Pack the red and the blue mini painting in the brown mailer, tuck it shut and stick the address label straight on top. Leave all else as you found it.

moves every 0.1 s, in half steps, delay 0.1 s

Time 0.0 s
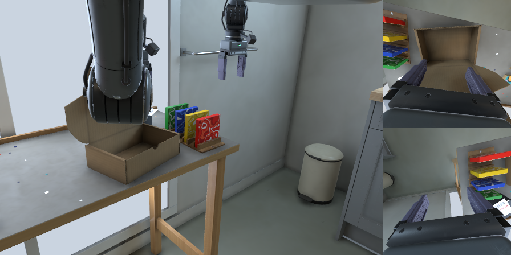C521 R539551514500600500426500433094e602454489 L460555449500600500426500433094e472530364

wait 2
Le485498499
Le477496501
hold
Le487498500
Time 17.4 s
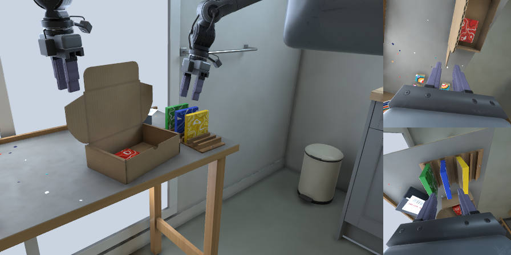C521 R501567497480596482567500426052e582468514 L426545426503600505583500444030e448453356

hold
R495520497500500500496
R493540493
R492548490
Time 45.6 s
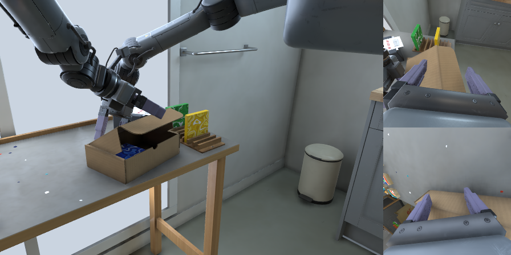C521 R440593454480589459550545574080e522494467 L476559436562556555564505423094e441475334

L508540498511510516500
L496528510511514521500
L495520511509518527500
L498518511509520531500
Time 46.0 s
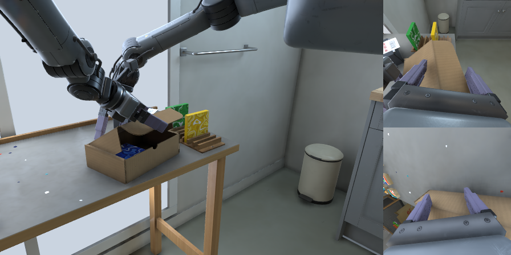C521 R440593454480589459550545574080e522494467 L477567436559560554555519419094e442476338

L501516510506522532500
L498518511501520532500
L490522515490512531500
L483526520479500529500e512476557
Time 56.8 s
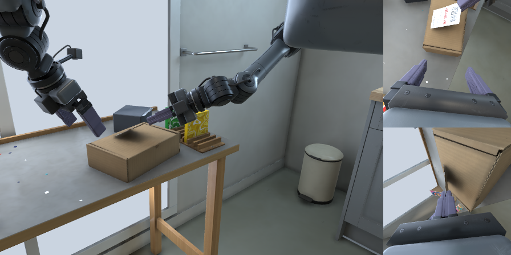C521 R473574446410543500542587472000e584516501 L441562407528587541583500444094e442465314

R509522494
R502508497
hold
hold
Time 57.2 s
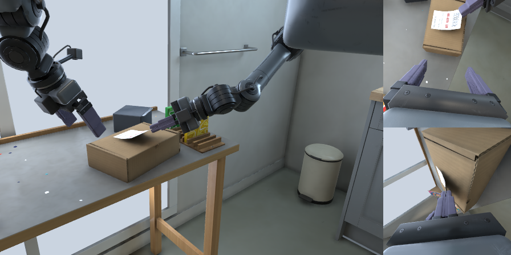C521 R474577446410543500542587472000e584518500 L441562407528587541583500444094e442465314

R500500500500502500538
hold
hold
hold
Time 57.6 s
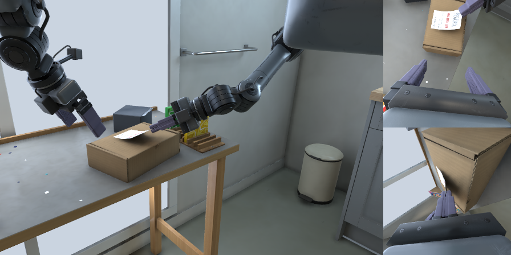C521 R474577446410543501541587472004e584518499 L441562407528587541583500444094e442465314

hold
hold
hold
hold
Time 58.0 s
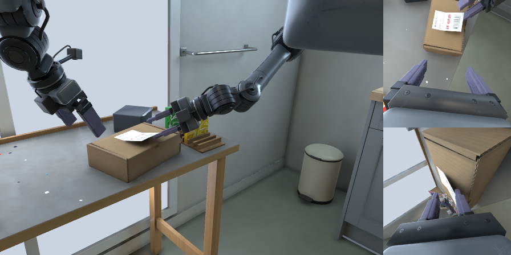C521 R474577446410543501541587472038e584518499 L441562407528587541583500444094e442465314

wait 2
R506500487496502491500
R513502472494506482500
R511502467494508480500
R507502469492510479500
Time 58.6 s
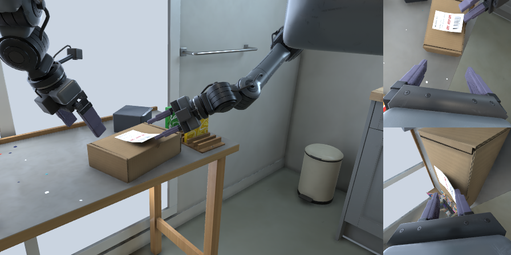C521 R476577442414551502548582468038e582518499 L441562407528587541583500444094e442465314

R498496480492510476500
R489490491493508474500
R484488499493508474500
R475496506494508472500
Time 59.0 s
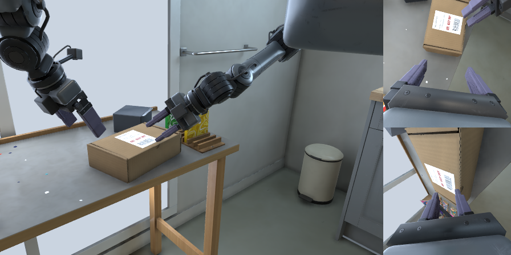C521 R475577438423564504558572461038e579518498 L441562407528587541583500444094e442465314

R466508512495508471500
R461514518495508473500e440522460
R459516519495506473500e435512461
R470520514497504479500
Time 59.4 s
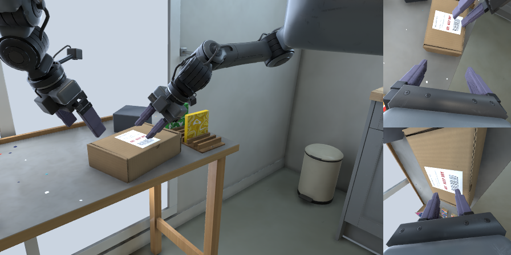C521 R467578441439579506569556453038e565523490 L441562407528587541583500444094e442465314

R486526508497502489500
R499524502
hold
R499496502
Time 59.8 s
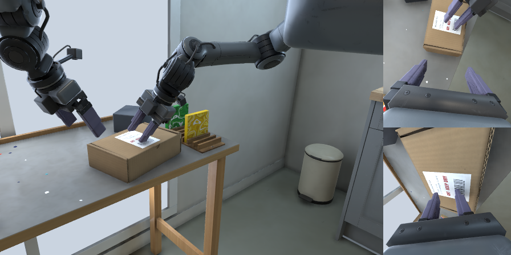C521 R464581443445584505572550451038e563524488 L441562407528587541583500444094e442465314

R498482503
R482480514
R457490527
R457506527
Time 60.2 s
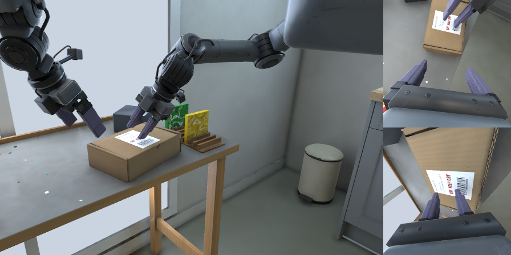C521 R461579445446584505572550451038e560522487 L441562407528587541583500444094e442465314

R476518516
R494520506
hold
R499496502
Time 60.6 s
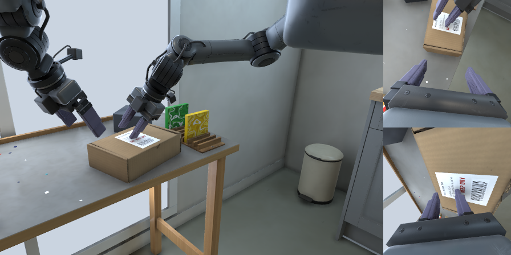C521 R456581448446584505572550451038e559522487 L441562407528587541583500444094e442465314

R496482502
R481478512
R459490528
R456506529
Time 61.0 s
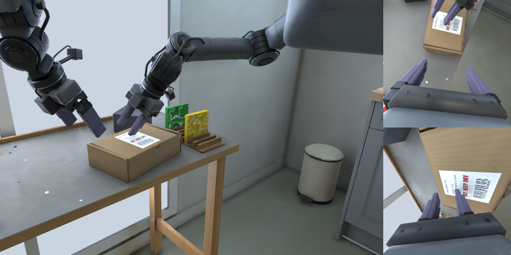C521 R453578450446584505572550451038e556520487 L441562407528587541583500444094e442465314

R476518516
R495520504
hold
hold
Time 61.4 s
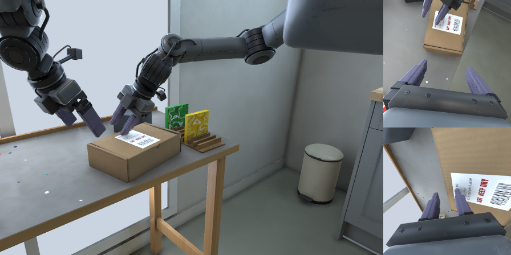C521 R448581453446584505572550451038e554520486 L441562407528587541583500444094e442465314

hold
R503476502502500501532
R510448506
R533436518500500500500e518480528
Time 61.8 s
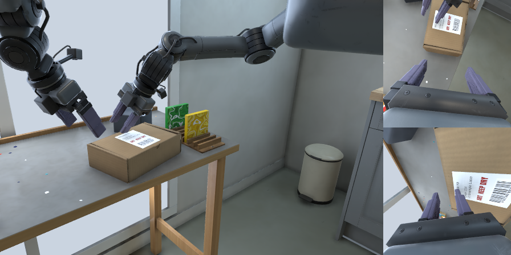C521 R449575454445583505572550452045e554519487 L441562406528587541583500444094e442465314

R560436533e538478541
R575440542e554478546
R578446544
R573452541
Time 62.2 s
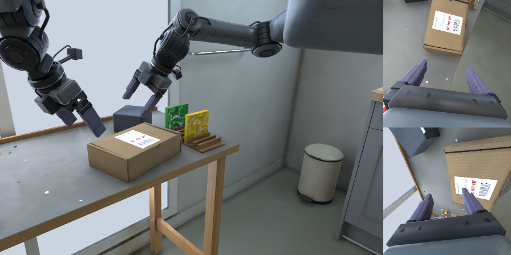C521 R464562462445583505572550452070e566514497 L441562407528586542583500444094e442465314

R563460535
R537478521
hold
hold
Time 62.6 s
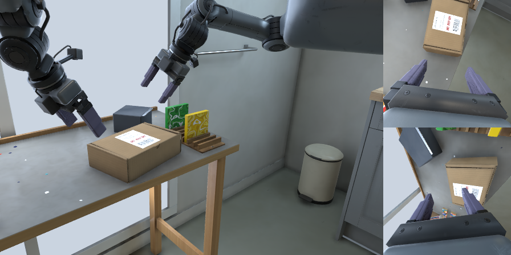C521 R472556467445584505572550452070e573511501 L441562407528587542583500444094e442465314

hold
hold
hold
hold
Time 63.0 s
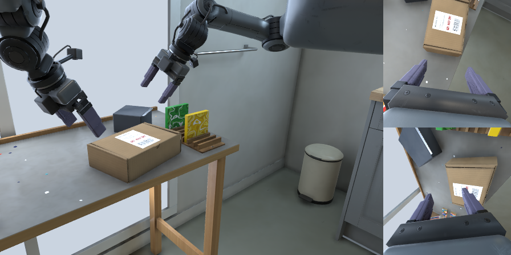C521 R472556467445584505572550452070e573511501 L441562407528587541583500444094e442465314

hold
hold
hold
hold
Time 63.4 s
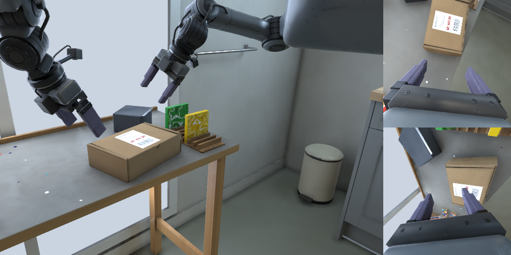C521 R472557467445584505572550452070e573511501 L441562407528587541583500444094e442464314

hold
hold
hold
hold
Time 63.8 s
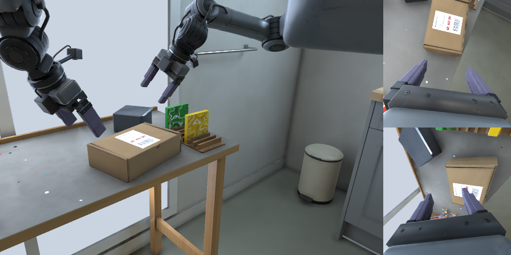C521 R472557467445584505572550452070e573511501 L441562407528587541583500444094e442465314

done
